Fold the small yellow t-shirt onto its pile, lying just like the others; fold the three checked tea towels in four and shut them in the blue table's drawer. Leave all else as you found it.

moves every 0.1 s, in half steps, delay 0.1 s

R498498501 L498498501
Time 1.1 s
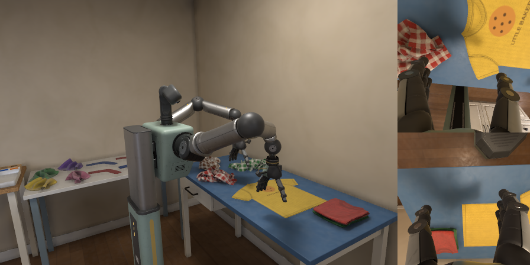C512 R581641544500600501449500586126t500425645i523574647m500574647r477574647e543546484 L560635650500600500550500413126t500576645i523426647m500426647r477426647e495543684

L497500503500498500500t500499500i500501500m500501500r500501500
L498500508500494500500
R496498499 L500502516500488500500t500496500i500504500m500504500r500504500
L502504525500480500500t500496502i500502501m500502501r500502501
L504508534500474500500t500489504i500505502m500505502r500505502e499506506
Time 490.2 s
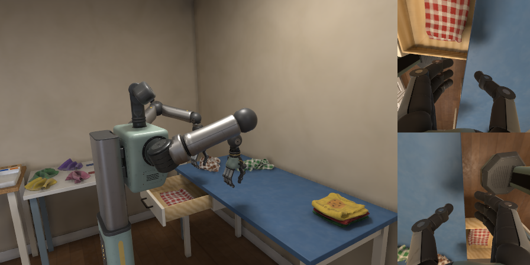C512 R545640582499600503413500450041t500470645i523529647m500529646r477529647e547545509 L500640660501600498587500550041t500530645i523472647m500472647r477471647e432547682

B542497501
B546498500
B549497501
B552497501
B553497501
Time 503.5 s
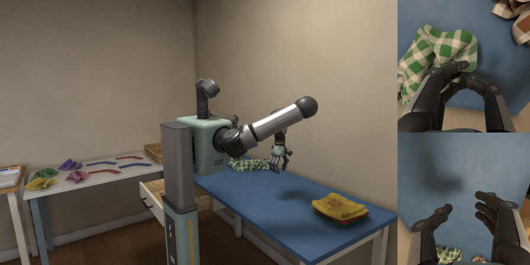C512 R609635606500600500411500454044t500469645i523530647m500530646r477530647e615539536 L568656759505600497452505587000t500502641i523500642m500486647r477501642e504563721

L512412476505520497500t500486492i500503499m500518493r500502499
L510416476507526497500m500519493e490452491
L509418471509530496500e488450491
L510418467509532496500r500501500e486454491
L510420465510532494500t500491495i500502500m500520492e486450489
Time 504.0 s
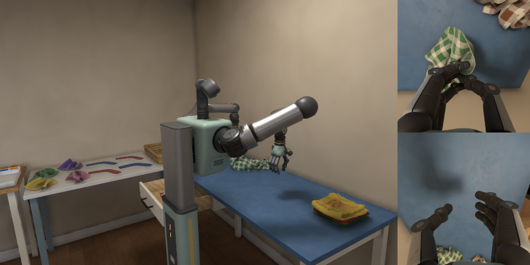C512 R609635606500600500411500454044t500469645i523530647m500530646r477530647e615539536 L571633753508600502473500596000t500496638i523503642m500486648r477503641e499550720

L511424463512530494500r500501500e483448486
L511426462511530496500r500501500e487456485
L509428461509532496500t500491495i500502499r500502500e489462485
L512428460510532494500m500521492e488456483
L510430459510532494500i500502499e488454481
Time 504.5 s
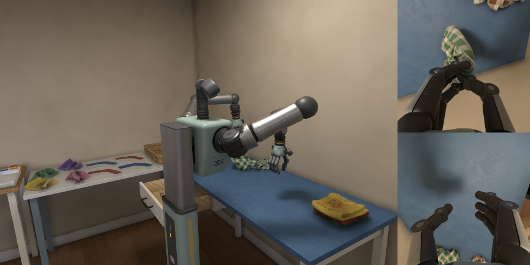C512 R609635606500600500411500454044t500469645i523530647m500530646r477530647e615539536 L575611743515598509505490599000t500496638i523504642m500486649r477505642e493537716

L510432457509532496500t500490494e490460481
L511434455509532496500t500490494i500502499m500521491e492470484
L511438455511530496500r500501500e493472484
L510442457511530496500m500522491e494470480
L511442455511532498500e496460472
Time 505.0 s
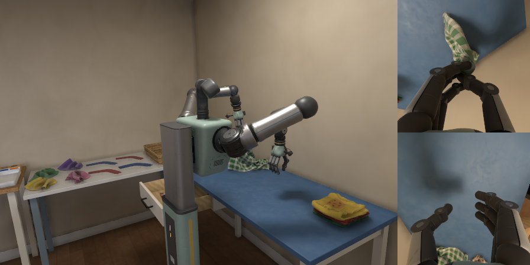C512 R609635606500600500411500454044t500469645i523530647m500530646r477530647e615539536 L578594732522597514532479592000t500496639i523505641m500486649r477506642e489528711

L509442455512532501500t500490494e501456467
L509442453512532501500i500502500e503460468
L508444450512530501500
L508446450512530501500t500489494r500501500
L508448448514532501500i500502499
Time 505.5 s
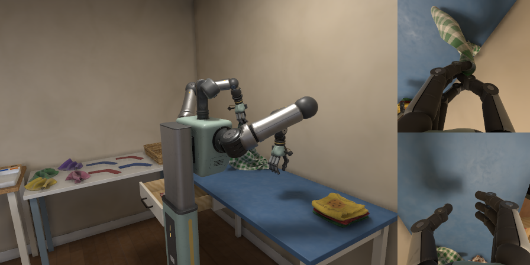C512 R609635606500600500411500454044t500469645i523530647m500530646r477530647e615539536 L580581721526595517555471578000t500496639i523506642m500486650r477507641e488518703

L506450448514532501500m500523490
L507448444512532501500t500489493i500502499r500501499
L505450444512530501500m500524490
L505452444512530501500
L505454442512532501500
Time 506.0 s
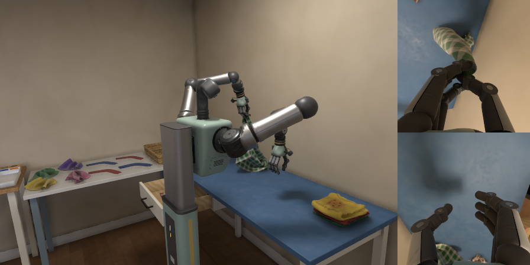C512 R609635606500600500411500454044t500469645i523530647m500530646r477530647e615539536 L583568707530593521575463555000t500495639i523507642m500486650r477508641e487511696

L505456442512532501500e502470466
L504458441512530501500
L504458439512530501500
L503464443512528501500
L503470451510524500500
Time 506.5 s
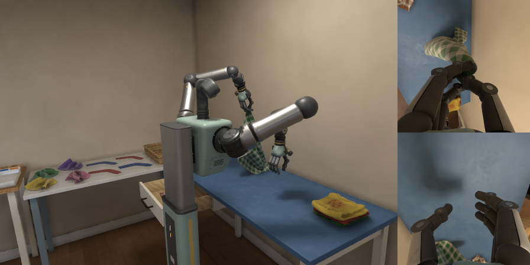C512 R609635606500600500411500454044t500469645i523530647m500530646r477530647e615539536 L585556691536591522587459526000t500495640i523507642m500486650r477508641e486504688

L502478464508518500500
L499488477504512501500
L498494489
L499496498500502500500
Lt500489493
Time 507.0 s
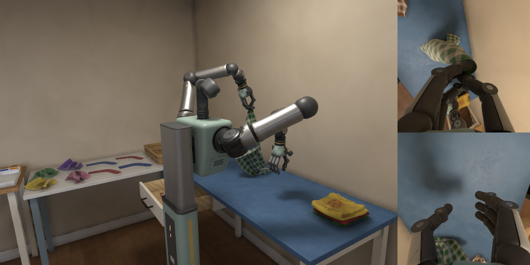C512 R609635606500600500411500454044t500469645i523530647m500530646r477530647e615539536 L586553685538590522590459514000t500495640i523507641m500486650r477508641e487502685

hold
hold
hold
hold
L496500499
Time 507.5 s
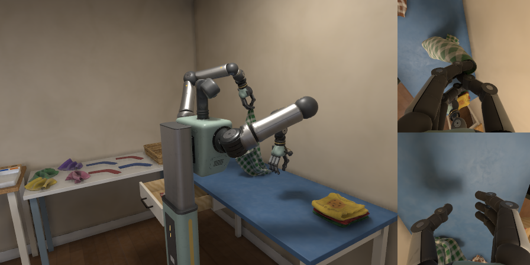C512 R609635606500600500411500454044t500469645i523530647m500530646r477530647e615539536 L586553685538590522590459513000t500495640i523507641m500485650r477508641e487502685

Li500502499r500501500
hold
hold
Lt500488493i500501500
R498494500 L498492500
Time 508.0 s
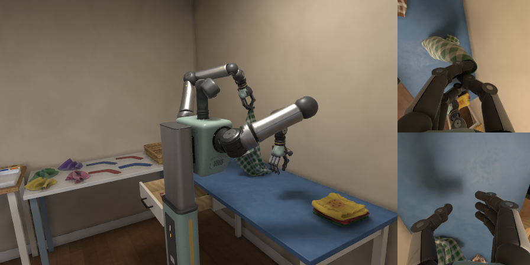C512 R609635606500600500411500454044t500469645i523530647m500530646r477530647e615539536 L585553685538590522590459513000t500495640i523508641m500485650r477509641e486502685

R498484500e500486502 L498484500m500525489e502486499
R499472498e501472502 L496472499t500488492i500502499m500526489e502472499
R497462497e501464502 L497462497r500501500e504462501
R496452499e500458502 L497452497e504458499
R498446500e498456501 L496446499i500502499e505456495
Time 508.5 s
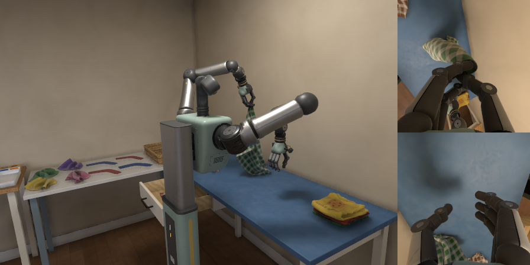C512 R609628606500600500411500454044t500469645i523530647m500530646r477530647e615531536 L585546685538590522590459513000t500495640i523508641m500485651r477509641e486495685

R498450500e500458502 L498450500t500487492m500527489e505458497
R499458498e501460502 L498456500e504458499
R499458498e501458502 L499456498r500501500e504458499
R498458500e501460502 L497458497t500486491i500502500m500528488e504458501
R498456500e501460502 L497458497e504458501
